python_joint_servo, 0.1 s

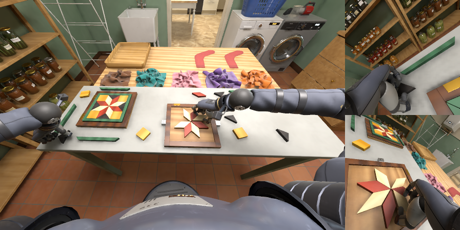R joints 99 66 -117 128 62 -39 37, 442 -182 28, -4 6 -100, 80 60 0, 18, tips 17 24 107, 17 69 108, 6 44 63, -10 42 56, -22 41 51. L joints 103 78 -123 115 53 -93 129, 422 483 8, 0 0 -100, -7 -100 0, 21, tips 16 -22 107, 17 -72 108, 6 -43 74, -10 -40 66, -21 -39 60. Torso joints 659. Camera 124 -8 502, 60 -6 -80, -11 -99 0
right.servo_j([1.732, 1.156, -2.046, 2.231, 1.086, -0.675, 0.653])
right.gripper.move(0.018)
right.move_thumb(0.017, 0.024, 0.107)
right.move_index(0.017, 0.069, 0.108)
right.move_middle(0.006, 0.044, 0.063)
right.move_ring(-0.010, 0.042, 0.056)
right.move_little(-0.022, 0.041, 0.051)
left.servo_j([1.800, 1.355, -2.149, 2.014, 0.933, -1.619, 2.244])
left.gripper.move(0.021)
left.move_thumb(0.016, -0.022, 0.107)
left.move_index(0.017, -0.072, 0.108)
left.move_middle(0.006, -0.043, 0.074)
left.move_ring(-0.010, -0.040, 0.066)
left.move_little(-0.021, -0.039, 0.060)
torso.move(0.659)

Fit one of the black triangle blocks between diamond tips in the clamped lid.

right.servo_j([1.718, 1.146, -2.043, 2.231, 1.060, -0.675, 0.678])
right.gripper.move(0.003)
right.move_thumb(0.017, 0.029, 0.105)
right.move_index(0.018, 0.062, 0.106)
right.move_little(-0.021, 0.040, 0.052)
left.servo_j([1.795, 1.354, -2.150, 2.013, 0.930, -1.616, 2.249])
left.gripper.move(0.015)
left.move_thumb(0.017, -0.025, 0.107)
left.move_index(0.017, -0.067, 0.108)
